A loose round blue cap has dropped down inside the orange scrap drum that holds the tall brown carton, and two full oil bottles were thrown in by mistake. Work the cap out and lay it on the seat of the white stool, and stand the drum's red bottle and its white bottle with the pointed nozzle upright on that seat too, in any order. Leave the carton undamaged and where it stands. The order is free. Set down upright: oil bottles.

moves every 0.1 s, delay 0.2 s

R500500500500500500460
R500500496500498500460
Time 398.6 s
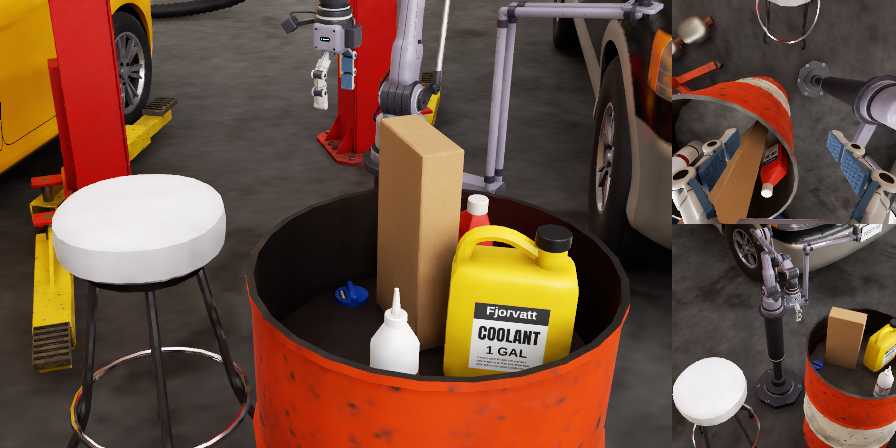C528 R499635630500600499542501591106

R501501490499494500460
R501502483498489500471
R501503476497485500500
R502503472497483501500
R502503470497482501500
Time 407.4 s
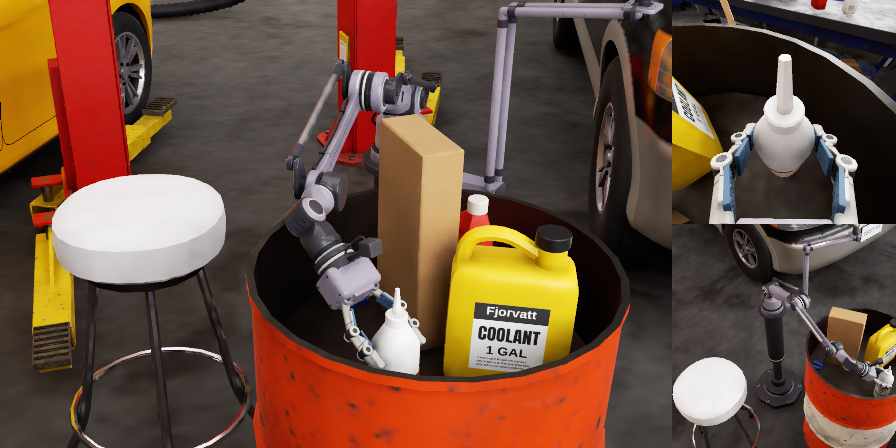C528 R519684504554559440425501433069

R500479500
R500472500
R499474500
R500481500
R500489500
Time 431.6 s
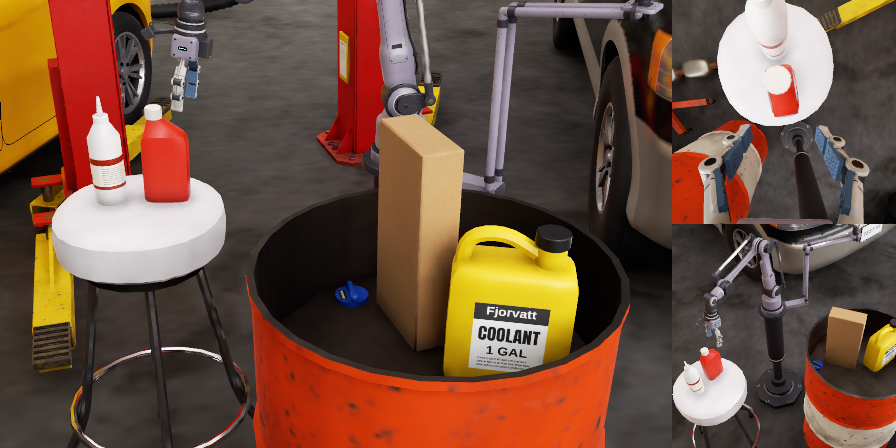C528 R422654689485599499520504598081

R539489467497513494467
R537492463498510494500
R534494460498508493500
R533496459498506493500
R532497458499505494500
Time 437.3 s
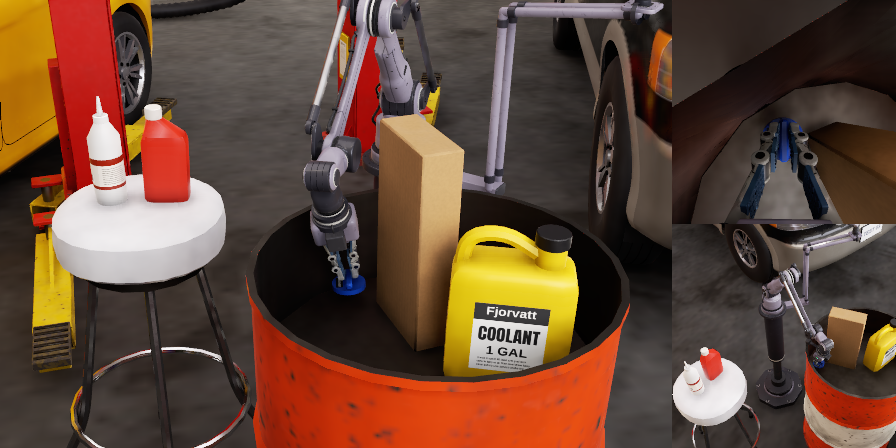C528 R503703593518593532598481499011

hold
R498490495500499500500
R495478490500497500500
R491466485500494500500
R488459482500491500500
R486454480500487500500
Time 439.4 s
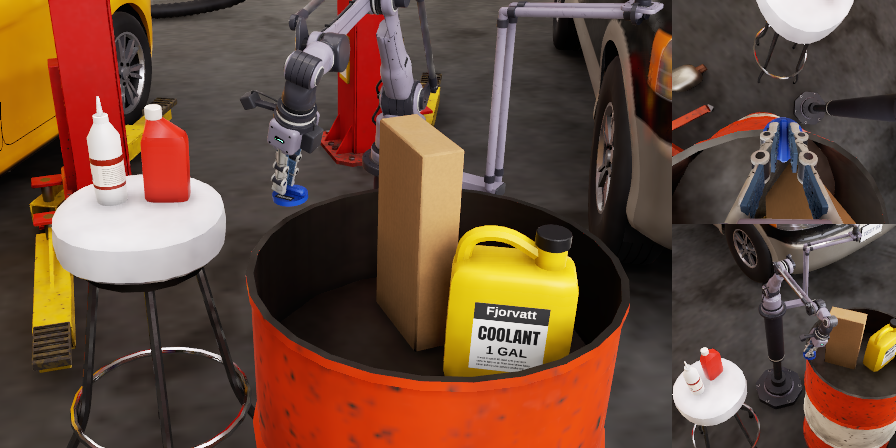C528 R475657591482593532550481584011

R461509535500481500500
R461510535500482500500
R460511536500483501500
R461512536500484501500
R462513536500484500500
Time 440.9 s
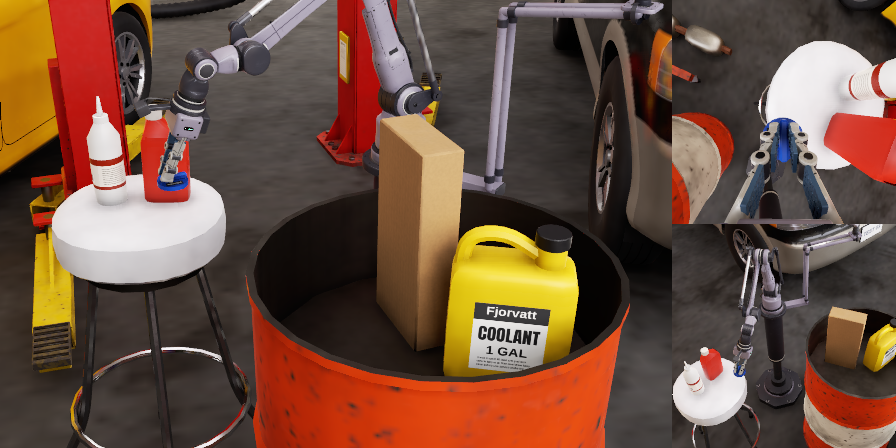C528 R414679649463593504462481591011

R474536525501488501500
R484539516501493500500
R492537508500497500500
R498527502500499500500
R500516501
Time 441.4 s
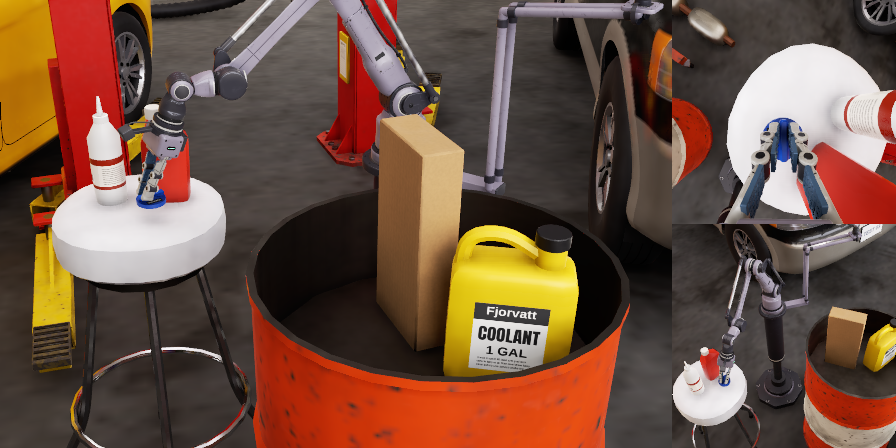C528 R400697662463593497445481581011

R501507500
R500502500
hold
R500500500
hold
R500502500
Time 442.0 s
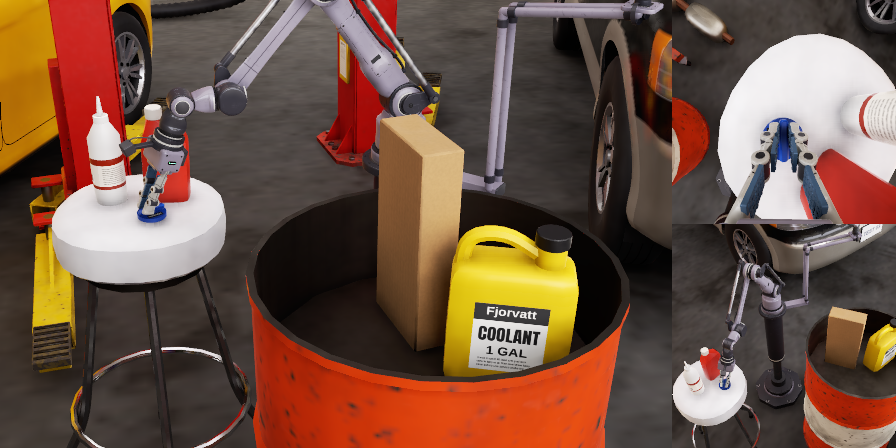C528 R400703662463593496444481581011

R500505500
R500506500
R500505500
R500505500
R500506500
R500500500
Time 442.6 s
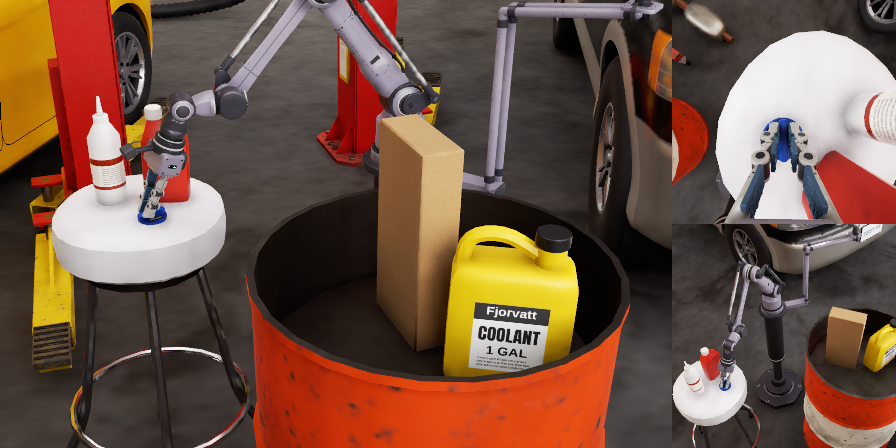C528 R400705662463593496444481581011

hold
hold
hold
hold
hold
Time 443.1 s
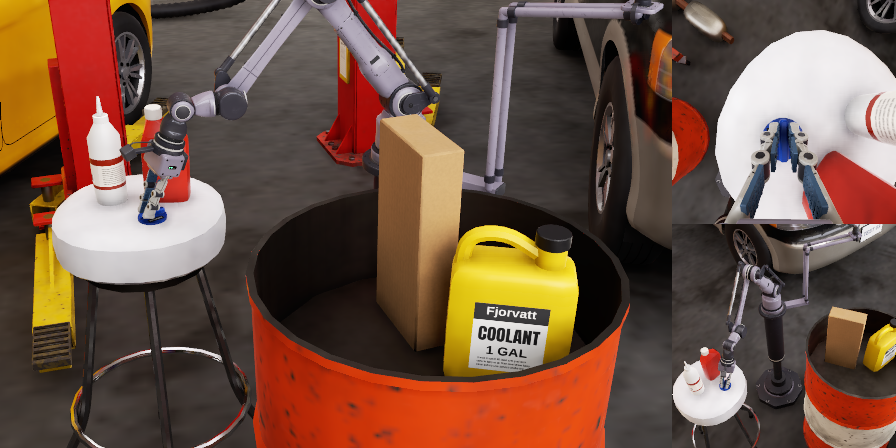C528 R400706662463593496444481581011

R500500500500500500520
hold
hold
hold
hold
hold
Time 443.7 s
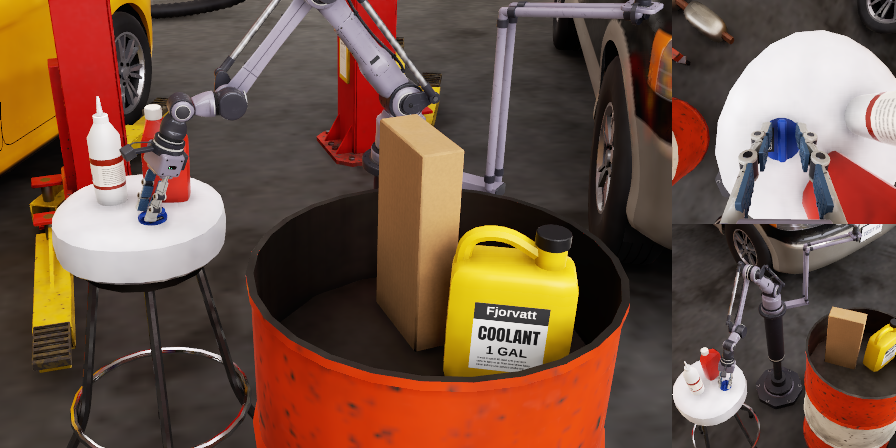C528 R400706662463593496444481581031

R504491500
R508481500500500500540
R512471498500500500540
R515465496500500500540
R517461492500500500531
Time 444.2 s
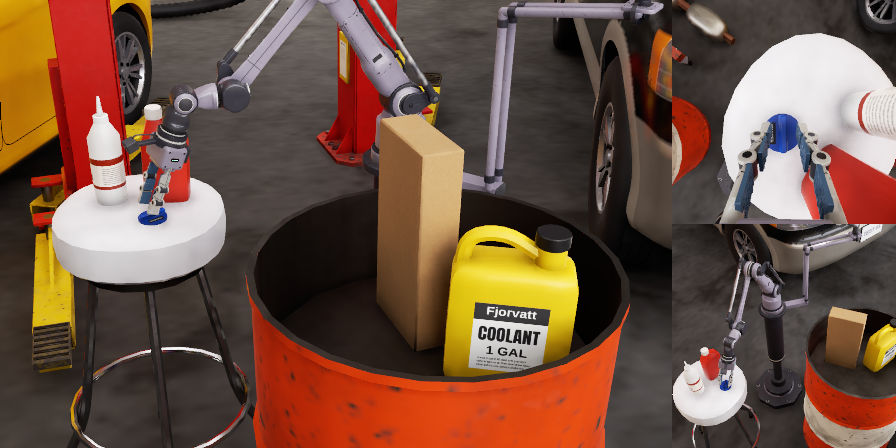C528 R402700662463593496444481581039

R519459489
R519461486
R517466485
R513474487
R509482489
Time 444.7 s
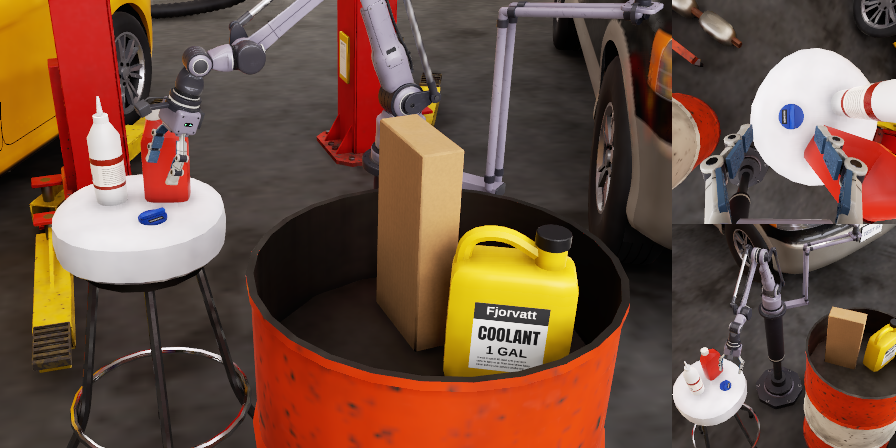C528 R413677656463593497444481581080

R505490494
hold
R500500500
hold
hold
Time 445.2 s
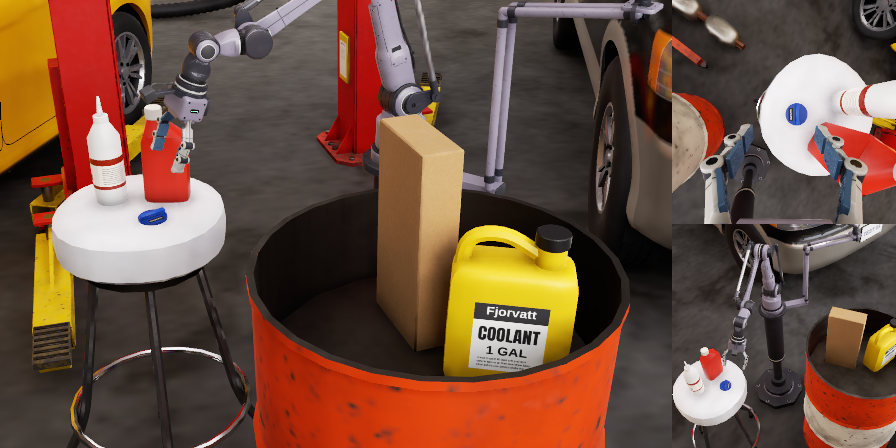C528 R415672653463593497444481581080

hold
hold
hold
hold
hold
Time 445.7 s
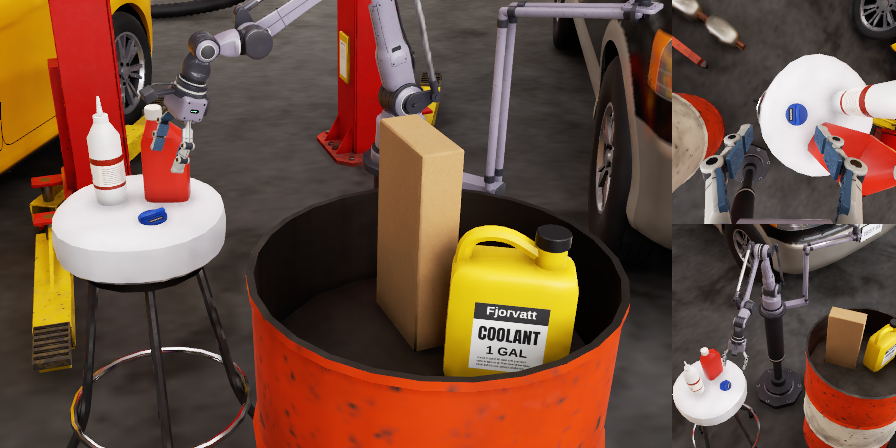C528 R415672653463593496444481581080

hold
hold
hold
hold
hold
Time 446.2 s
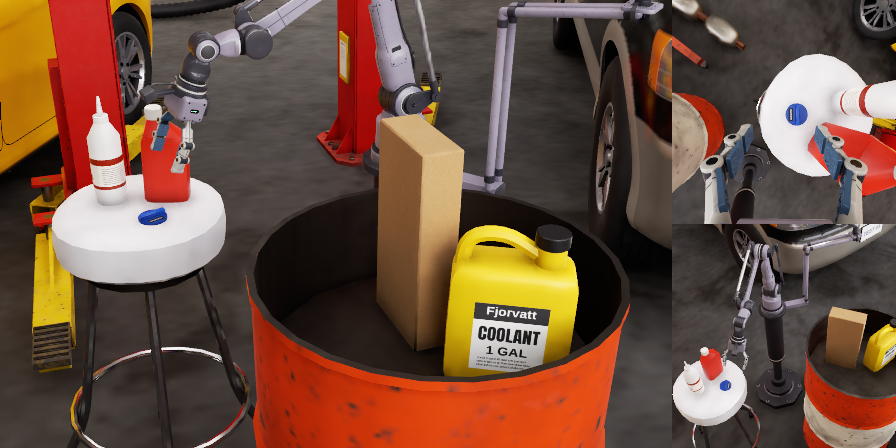C528 R415672653463593496444481581080

done
